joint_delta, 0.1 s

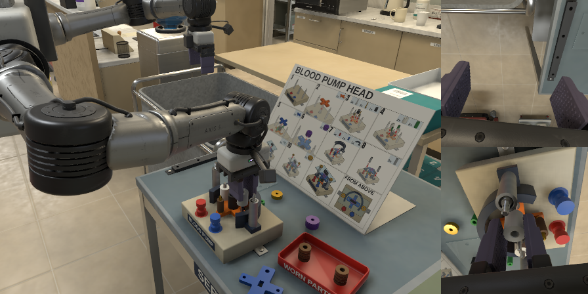R joints 105 80 -114 107 90 -80 -73, 435 -482 117, 0 0 -100, -99 -17 0, 23. L joints 96 14 -84 89 96 -98 75, 520 -8 250, 0 0 -100, 0 -100 0, 94. Torso joints 324. Base. Camera 156 -1045 563, 33 81 -48, 92 -38 -1

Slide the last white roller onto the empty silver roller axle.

R505493459495493536501477 B500500500
